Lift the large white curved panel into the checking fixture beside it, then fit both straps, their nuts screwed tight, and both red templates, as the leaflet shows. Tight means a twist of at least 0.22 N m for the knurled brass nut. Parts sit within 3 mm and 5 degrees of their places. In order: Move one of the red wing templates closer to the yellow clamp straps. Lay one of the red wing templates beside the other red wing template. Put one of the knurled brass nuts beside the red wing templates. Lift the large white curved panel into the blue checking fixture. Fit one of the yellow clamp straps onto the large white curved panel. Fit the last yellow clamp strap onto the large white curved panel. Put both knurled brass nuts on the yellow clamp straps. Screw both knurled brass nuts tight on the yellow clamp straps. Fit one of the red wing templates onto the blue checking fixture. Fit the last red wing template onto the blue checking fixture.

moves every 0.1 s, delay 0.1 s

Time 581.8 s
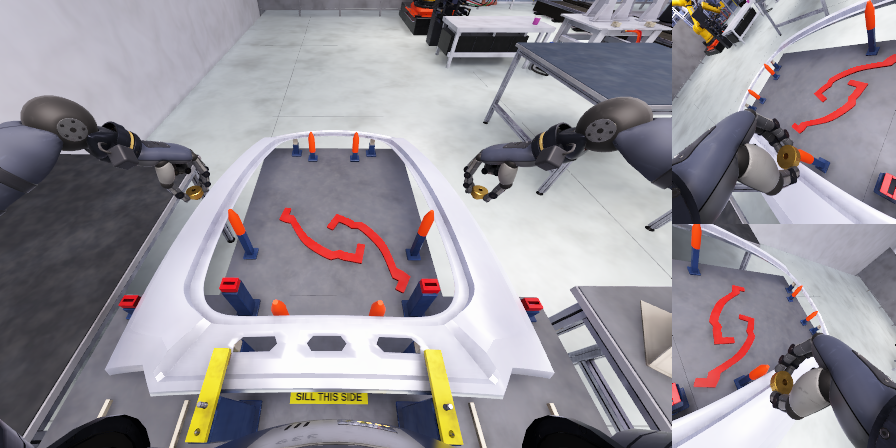C550 R580592351500600500443500582025t514525624i523564625m507567625r490543556l478542551e633548262 L420591352500600499442499419026t516474624i524433625m506435625r490457556l478458551e366560267 E500550

hold
hold
B498500500
B491500500
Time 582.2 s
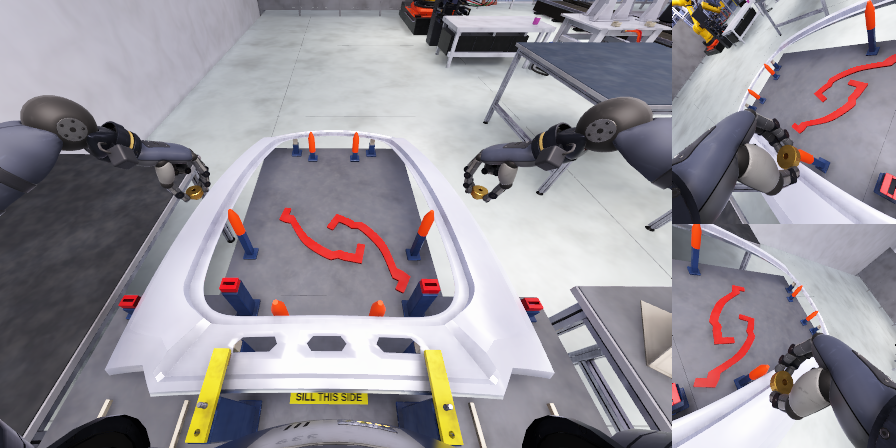C550 R580592351500600499443500582025t515525624i523564625m506567625r490543556l478542551e633548262 L420591352500600499442499419026t516474624i524433625m506435625r490457556l478458551e366560267 E500550

B480500500
R500498496 B470500500
B461500501
B452500501
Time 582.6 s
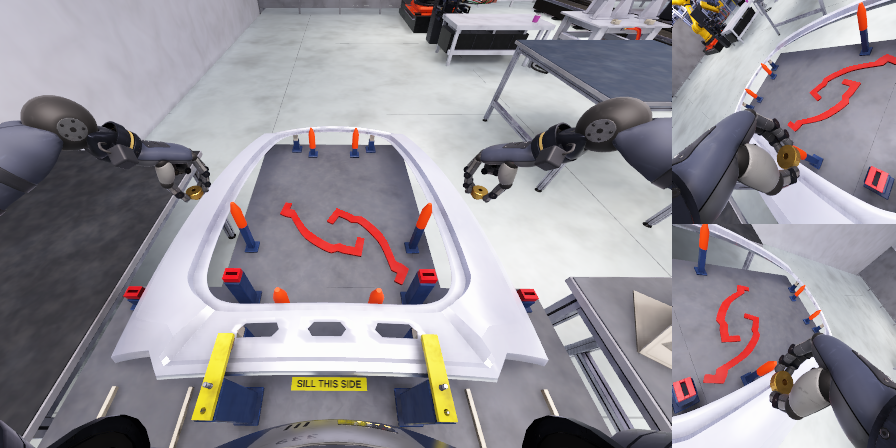C550 R580592350500600499443500582025t515525624i523564625m506567625r490543556l478542551e633548261 L420592352500600499442499419026t516474624i524433625m506435625r490457556l478458551e366560266 E500550

B445500501
B440500500
B436500501
B433500501
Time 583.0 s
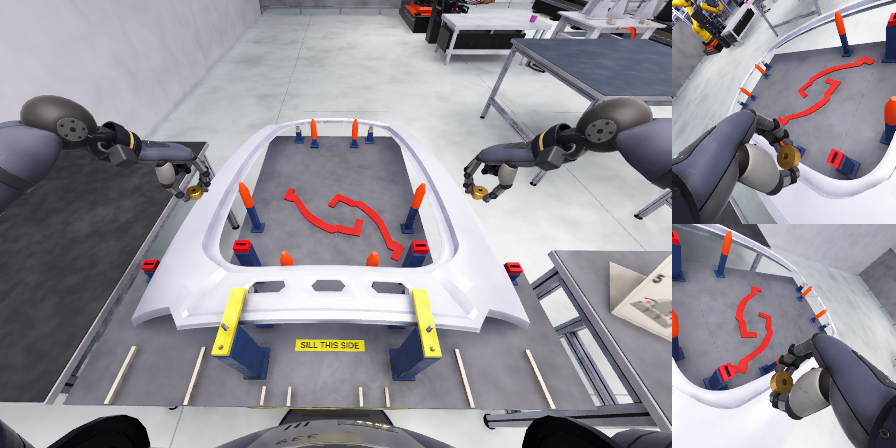C550 R580592350500600499443500582025t515525624i523564625m506567625r490543556l478542551e633548262 L420592352500600499442499419026t516474624i524433625m506435625r490457556l478458551e366560266 E500550

B432500501
B433500500
Rt503521494 B436500500
B440500501
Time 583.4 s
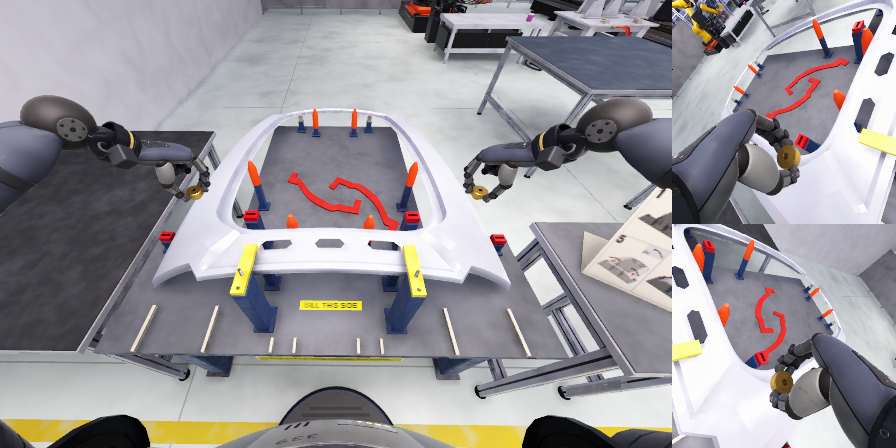C550 R580592351500600500443500582025t515525624i523564625m506567625r490543556l478542551e633548263 L420591353500600500442500419026t516474624i524433625m506435625r490457556l478458551e366560267 E500550

B446500501
B453500501
Lt501479494 B461500500
B470500500
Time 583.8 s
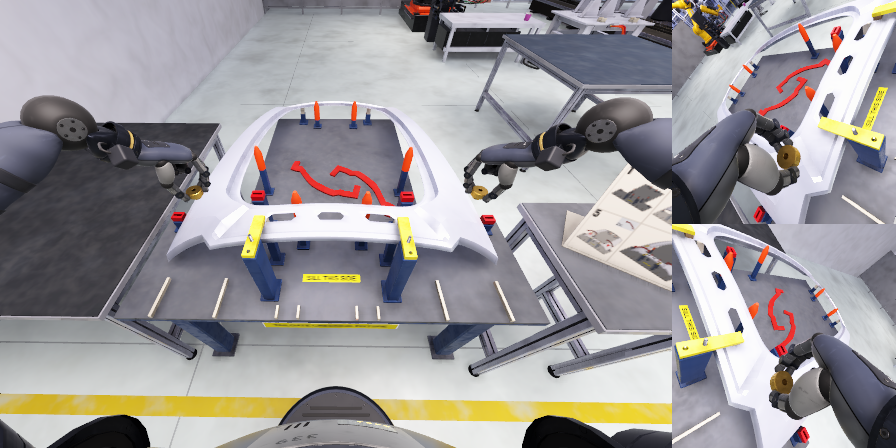C550 R580592351500600500443500582025t515525624i523564625m506566625r490543556l478542551e633548263 L420591353500600500442500419026t516474624i524433625m506435625r490457556l478458551e366560268 E500550

B480500500
B490500500
hold
hold
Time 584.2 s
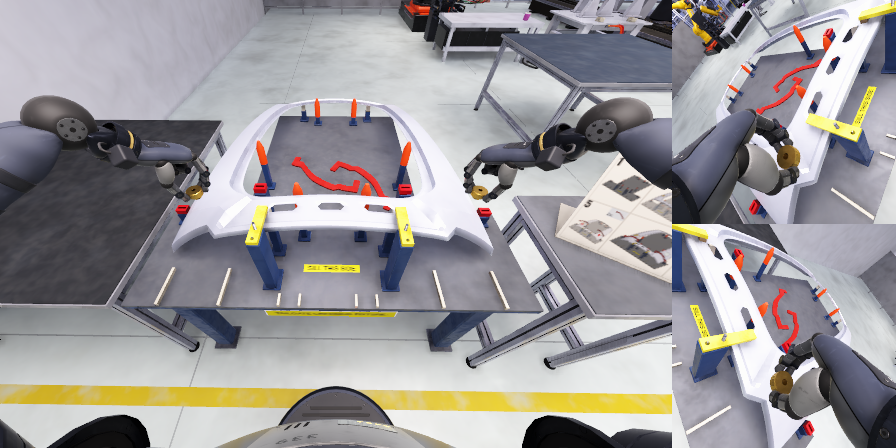C550 R580592351500600500443500582025t515525624i523564625m506566625r490543556l478542551e633548263 L420591353500600500442500419026t516474624i524433625m506435625r490457556l478458551e366560267 E500550

hold
hold
hold
R499493499500496500500 L501493499500496500500
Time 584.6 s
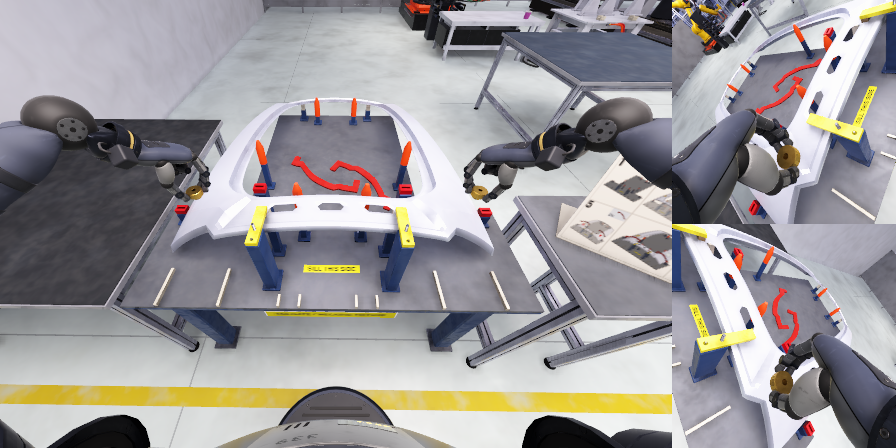C550 R580592351500600500443500582025t515525624i523564625m506566625r490543556l478542551e633548262 L420591352500600499442499419026t516474624i524433625m506435625r490457556l478458551e366560267 E500550

R496490500500490500500 L503490500500490500500
R491496500500479500500 L508496500500480500500
R487504499500470500500 L511505499500471500500
R486507499500466500500 L513509499500467501500
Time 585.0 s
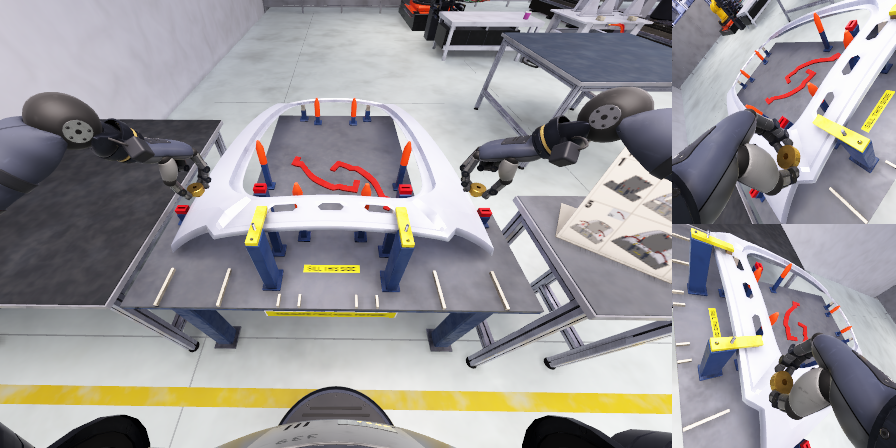C550 R576590350500600500422500563025t515525624i523564625m506566625r490543556l478542551e631548267 L423590352500600499467499406026t516474624i524433625m506435625r490457556l478458551e367559268 E500550

R486508499500465500500 L513510499500466501500
R485509500500464501500 L513510500500465500500
R485509500500464501500e484504529 L512510500500465500500
R485509500500465500500e481502529 L512510500500465500500
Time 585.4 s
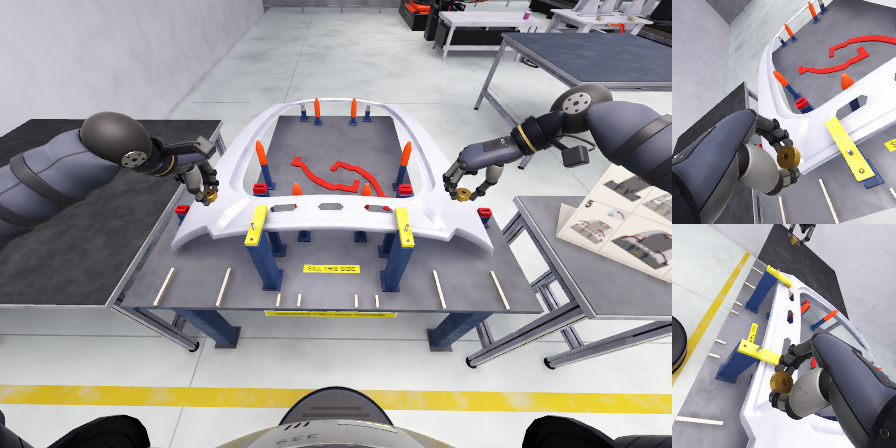C550 R570594350499600499401499514025t515525624i523564625m506566625r490543556l478542551e625551278 L429595352500600499518499402026t516474624i524433625m506435625r490457556l478458551e372563277 E500550

R486508499501465500500e479502529 L513510499500465500500
R486509499500465500500 L513510498499466501500
R486509499500465500500 L513510499499466501500e528504533
R485509499500465500500 L513510499499465500500e527492532
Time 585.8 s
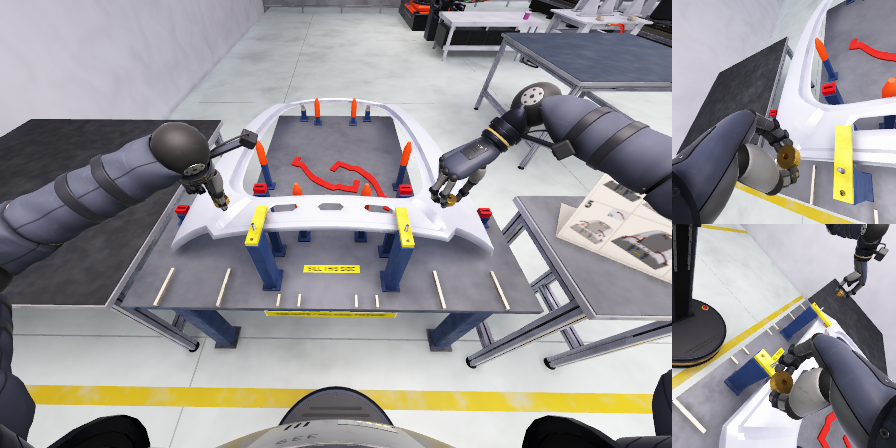C550 R564599350499600499408499461025t515525624i523564625m506566625r490543556l478542551e615552291 L434599352500600500564499424026t516474624i524433625m506435625r490457556l478458551e383567291 E500550

R485508499500465500500 L513510499499465500500e526476531
R485508499500465500500 L513510499499466501500e525462529
R485508499501465500500 L512509499500466501500e528459527
R486509499501465500500 L512508499500465501500e529468524
